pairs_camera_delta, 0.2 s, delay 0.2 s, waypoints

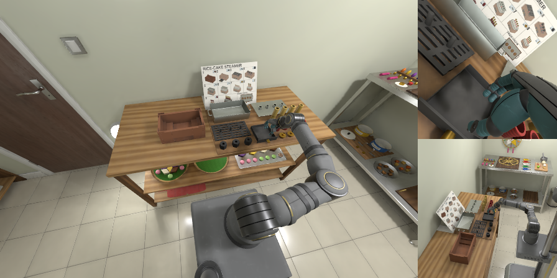R 367 -52 861, 0 62 78, -21 -77 61, 46, tips 13 11 105, 18 69 106, 4 69 105. Base. Camera 715, 0 -62 -79

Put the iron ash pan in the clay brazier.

position x=+3 y=+32 z=-24 rotation rx=+0.2 ry=+0.1 rz=+0.3 grip=+1 thumb thumb_x=+0 thumb_y=+0 thumb_z=+0 index index_x=+0 index_y=+0 index_z=+0 middle middle_x=+0 middle_y=+0 middle_z=+0 | base forward=+0 left=+0 turn_left=+0.0
